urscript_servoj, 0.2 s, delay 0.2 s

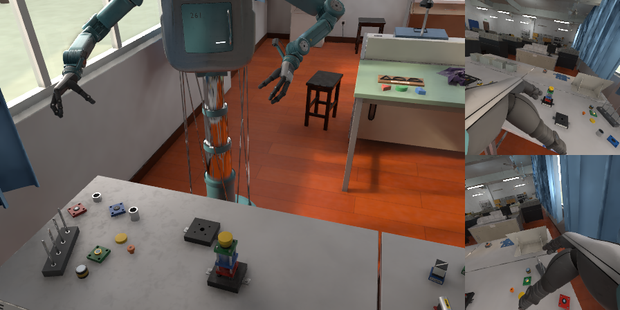R joints -19 54 9 99 52 -23 67, 454 -461 1223, 56 56 -61, 71 -71 0, 96, tips 15 -12 123, 21 106 124, 4 106 125. L joints 0 65 -33 121 21 -20 98, 397 209 1224, 20 -76 -62, -97 -26 0, 96, tips 15 12 123, 21 -106 124, 4 -106 125. Torso joints 648. Base. Camera 1632 84 1770, -84 -1 -55, 2 100 -4
servoj([-0.3246, 0.9388, 0.1615, 1.7342, 0.9081, -0.4100, 1.1737]) # right
rq_move(0) # right
set_thumb([0.015, -0.012, 0.123]) # right
set_index([0.021, 0.106, 0.124]) # right
set_middle([0.004, 0.106, 0.125]) # right
servoj([0.0044, 1.1316, -0.5810, 2.1054, 0.3736, -0.3552, 1.7141]) # left
rq_move(0) # left
set_thumb([0.015, 0.012, 0.123]) # left
set_index([0.021, -0.106, 0.124]) # left
set_middle([0.004, -0.106, 0.125]) # left
set_torso([0.648])
set_base([0.000, 0.000, 0.0000])

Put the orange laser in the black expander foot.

servoj([-0.3169, 0.9366, 0.1574, 1.7327, 0.9035, -0.4146, 1.1750]) # right
servoj([0.0127, 1.1330, -0.5879, 2.0995, 0.3809, -0.3513, 1.7107]) # left
set_base([0.070, 0.059, -0.0577])
